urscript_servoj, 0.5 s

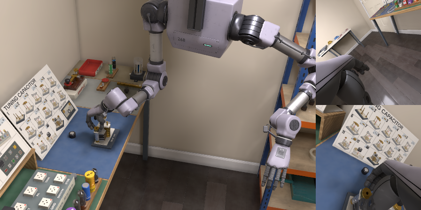R joints -3 -5 100 -42 -96 85, 372 -347 104, -1 0 -100, -1 -100 0, 26, tips 16 26 124, 22 67 124, 5 67 125, -12 42 56, -27 38 52. L joints -46 62 117 12 -31 51, 328 449 126, 0 0 -100, -100 0 0, 96, tips 15 12 123, 26 -105 124, 5 -106 125, -16 -106 122, -40 -102 103. Torso joints 555. Base. Camera 1492 469 1158, -76 -34 -56, -43 90 4
servoj([-0.0457, -0.0925, 1.7475, -0.7400, -1.6739, 1.4811]) # right
rq_move(186) # right
set_thumb([0.016, 0.026, 0.124]) # right
set_index([0.022, 0.067, 0.124]) # right
set_middle([0.005, 0.067, 0.125]) # right
set_ring([-0.012, 0.042, 0.056]) # right
set_little([-0.027, 0.038, 0.052]) # right
servoj([-0.7980, 1.0797, 2.0488, 0.2169, -0.5483, 0.8905]) # left
rq_move(0) # left
set_thumb([0.015, 0.012, 0.123]) # left
set_index([0.026, -0.105, 0.124]) # left
set_middle([0.005, -0.106, 0.125]) # left
set_ring([-0.016, -0.106, 0.122]) # left
set_little([-0.040, -0.102, 0.103]) # left
set_torso([0.555])
set_base([0.000, 0.000, 0.0000])

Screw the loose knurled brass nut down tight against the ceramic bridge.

servoj([-0.3146, 0.1357, 2.0424, -0.2092, -1.1773, 0.5794]) # right
rq_move(183) # right
set_thumb([0.015, 0.025, 0.124]) # right
set_ring([-0.012, 0.041, 0.060]) # right
set_little([-0.027, 0.038, 0.055]) # right
servoj([-0.7947, 1.0755, 2.0497, 0.2199, -0.5512, 0.8839]) # left
set_base([0.000, 0.000, -0.0001])
